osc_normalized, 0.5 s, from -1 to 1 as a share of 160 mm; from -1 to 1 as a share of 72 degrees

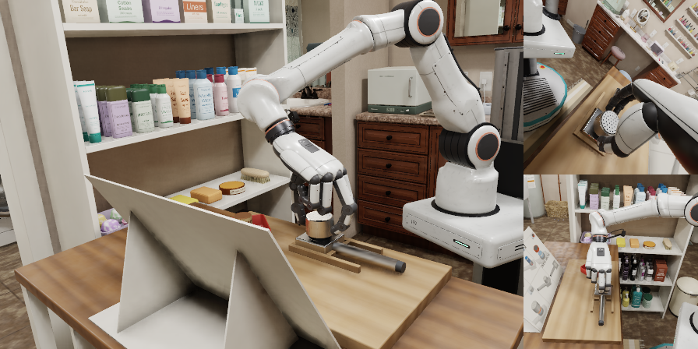R 549 52 92, 3 0 -100, -49 87 -1, 64, tips 21 24 177, 34 109 178, 9 109 178, -14 57 94, -30 55 84. Base. Camera 982 779 446, -37 -88 -28, -91 40 -6

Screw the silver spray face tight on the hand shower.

[0.000, -0.002, -0.004, 0.004, -0.001, 0.032, 0.42, -0.001, -0.003, 0.000, 0.000, -0.040, -0.002, 0.000, -0.047, 0.000, 0.000, 0.000, 0.000, 0.000, 0.000, 0.000, 0.000, 0.000, 0.000]
